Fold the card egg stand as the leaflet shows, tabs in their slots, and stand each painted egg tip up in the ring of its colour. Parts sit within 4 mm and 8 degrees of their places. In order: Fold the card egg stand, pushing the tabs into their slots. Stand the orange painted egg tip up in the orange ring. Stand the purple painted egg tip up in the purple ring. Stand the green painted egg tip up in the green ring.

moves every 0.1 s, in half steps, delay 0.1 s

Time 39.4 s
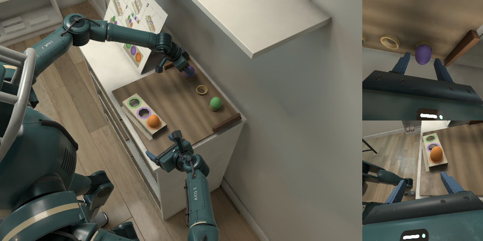C557 R486722365446556563576500565088e512663261 L514732464545587522456500590062e418662443

L515528506500500498497
L509518505
L505510503500500500497
hold
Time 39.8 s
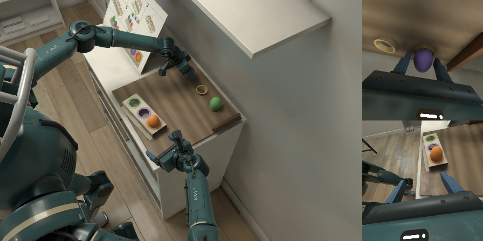C557 R486722366446556563576500565088e512663261 L517737465545587522456500590056e422666440

L500500500500500500497
L500500500
L500500500500500500497
hold
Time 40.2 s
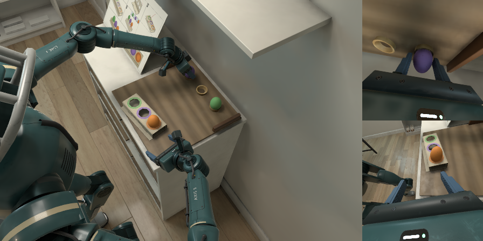C557 R486722365446556563576500565088e512663261 L517738465545587522456500590050e422667440

L500500500500500500497
hold
L500500500500500500497
hold
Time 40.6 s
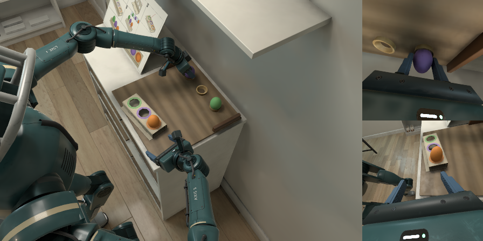C557 R486722365446556563576500565088e512663261 L517738465545587522456500590046e422667440

L500500500500500500497
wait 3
L500476500
L498450498
L490432489
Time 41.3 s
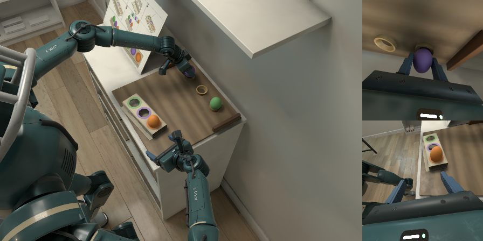C557 R486722366446556563576500565088e512663261 L517734465545587522456500590045e422666440

L480432477
L461452453
L443476434e446462528
L436492425e447470524
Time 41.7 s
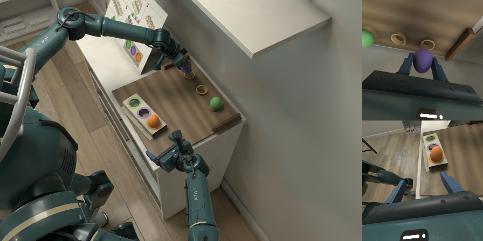C557 R486722365446556563576500565088e512663261 L511723458545586522456500590045e415657445

L433498421e452478519
L433504421e462484514
L436502423e467490511
L433502421500500502500
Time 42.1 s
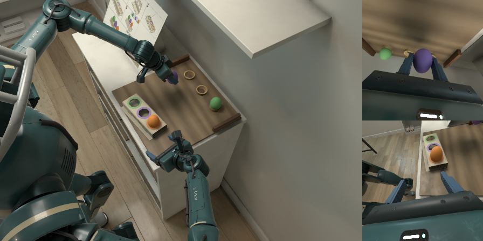C557 R486722366446556563576500565088e512663261 L497722441545586522456500590045e404651450

L433502421
L434502423
L434502423
L436502423
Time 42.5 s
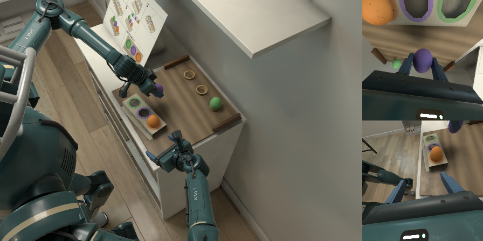C557 R486722365446556563576500565088e512663261 L482722424545586522456500590045e398651452

L440504426
L455514446
L475524469
L490526487
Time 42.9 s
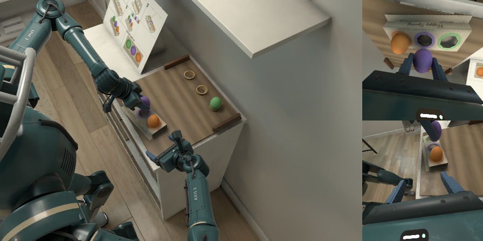C557 R486722365446556563576500565088e512663261 L471724410545586522456500590045e398653452

L497518496
Le502498500
L500504500
hold
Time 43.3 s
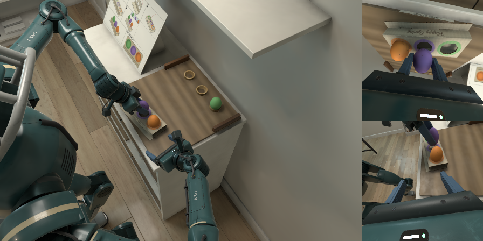C557 R486722366446556563576500565088e512663261 L470727410545587522456500590045e399654452

hold
hold
L500512500
L502524500
L502526500
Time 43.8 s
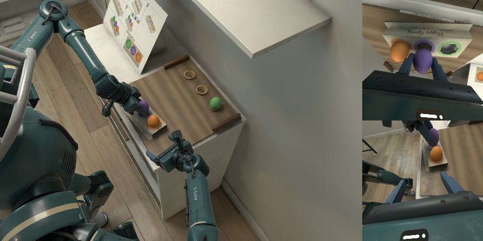C557 R486722365446556563576500565088e512663261 L470728409545587522456500590045e400655451

L500522500
L498516498
L500510500
hold
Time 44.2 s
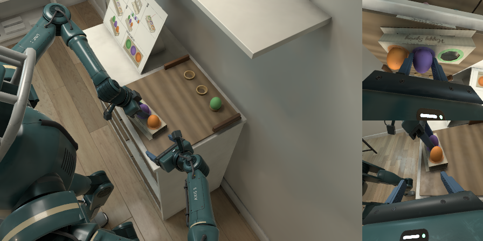C557 R486722365446556563576500565088e512663261 L470733409545587522456500590045e401658451

L500502500500500500510
hold
hold
hold
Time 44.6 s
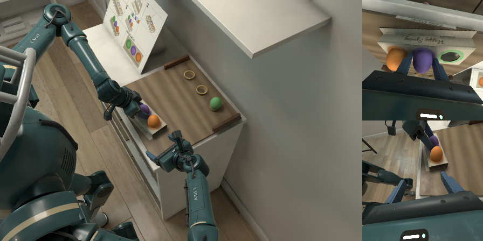C557 R486722365446556563576500565088e512663261 L470733409545587522456500590055e401658451

hold
hold
L495484497
L491466495
L491450495
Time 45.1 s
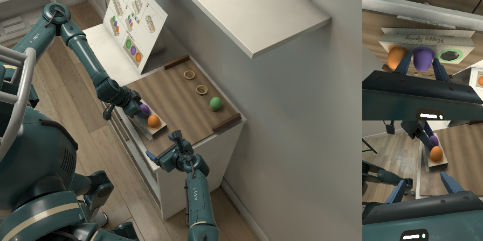C557 R486722366446556563576500565088e512663261 L470731409545587522456500590055e401657451

L502444498500500500507
L539458504
L577482513e550480480
L597496516
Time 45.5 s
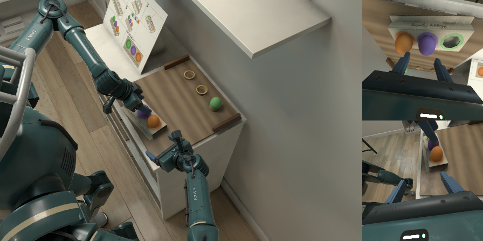C557 R485722365446556563576500565088e512663261 L475722409545587522456500590062e400652451

L601502515
L601506515
L603506515
L604506517
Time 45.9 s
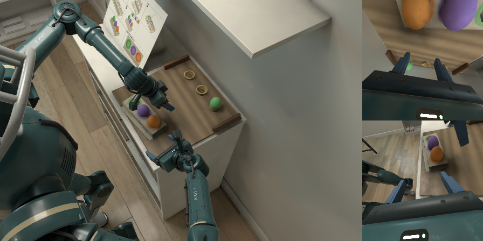C557 R486722366446556563576500565088e512663261 L497722413545587522456500590062e414651445

L602506517
L602506517
L601506515
L595506516
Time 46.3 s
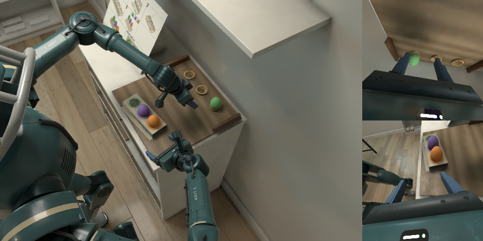C557 R486722366446556563576500565088e512663261 L519723417545587522456500590062e427654437

L587506515
L564506511498500500500
L539504506
L519506505
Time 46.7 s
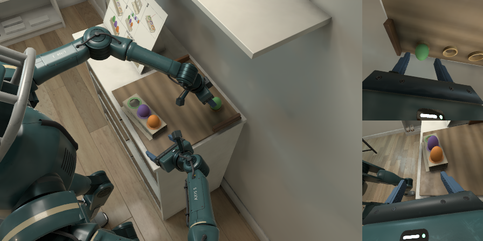C557 R486722365446556563576500565088e512663261 L535724419544587521456500590062e439659425

L509506503502500498500
L502506502
L500504502
hold
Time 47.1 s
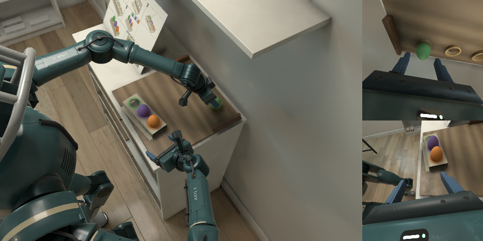C557 R486722365446556563576500565088e512663261 L537725420545587522456500590062e441661422

hold
hold
L509516505
L516532510
L520540511
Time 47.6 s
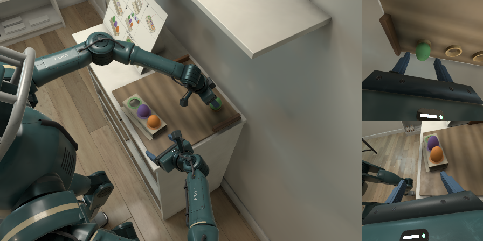C557 R486722365446556563576500565088e512663261 L538728421545587522456500590062e441662422

L522538511
L520536509
L515530508500500500497
L509518505
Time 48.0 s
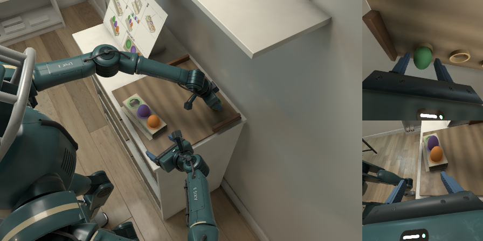C557 R486722365446556563576500565088e512663261 L542736423545587522456500590061e445669415

L504508501500500500497
L502504502
L502502500500500500497
hold
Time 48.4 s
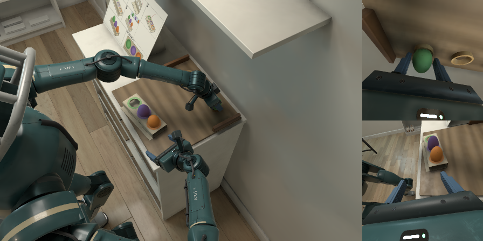C557 R486722365446556563576500565088e512663261 L543738423545587522456500590053e446671411

L500500500500500500497
hold
L500500502500498500497
hold
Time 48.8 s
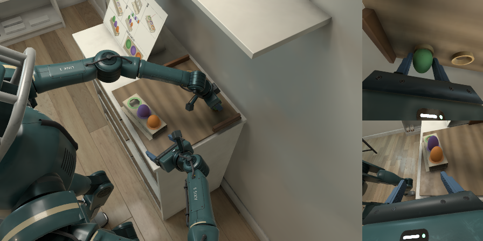C557 R486722366446556563576500565088e512663261 L544738423545587522456500590047e446671411

L500500500500500500497
hold
L498496500500500500497
L498476500
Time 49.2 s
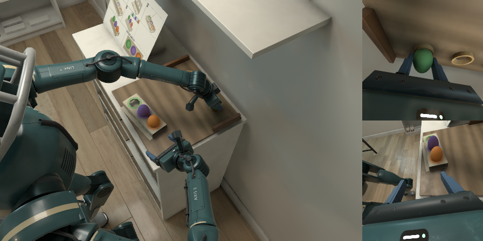C557 R486722365446556563576500565088e512663261 L544738423545587522456500590045e446671411

L498452500
L488436500
L469432499
L441450499
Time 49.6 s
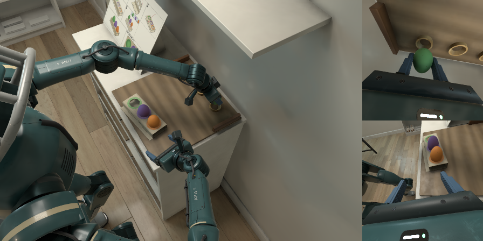C557 R486722365446556563576500565088e512663261 L541727423545587522456500590045e444665416

L415474499
L399492499500502500500
L397498499
L399500499500500500500
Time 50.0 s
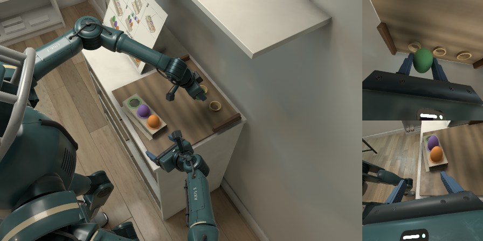C557 R486722366446556563576500565088e512663261 L523722423545586522456500590045e431656433

L399502499
L396502497
L396502497e429482537
L399502499500500502500e426486533
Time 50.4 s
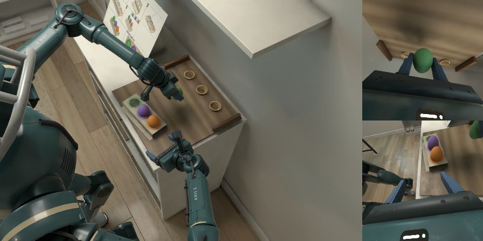C557 R486722365446556563576500565088e512663261 L501722422546586522456500590045e415653445

L399502499
L397502499
L397502499
L399502499
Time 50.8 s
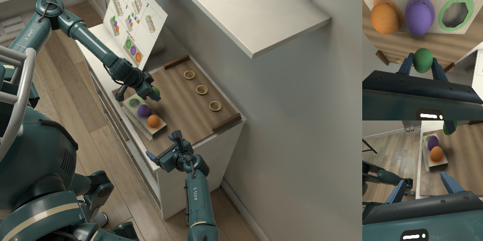C557 R486722366446556563576500565088e512663261 L479722422545586522456500590045e398651452

L405504498
L431516500
L460526500
L484524500
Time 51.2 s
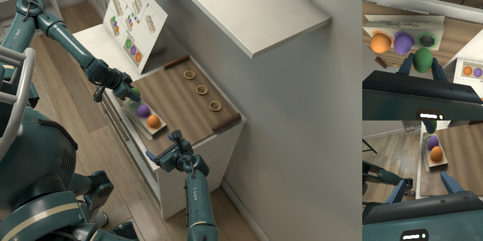C557 R486722365446556563576500565088e512663261 L461724422545587521456501590045e381654454

L494516501
L500508500
L500504500
hold
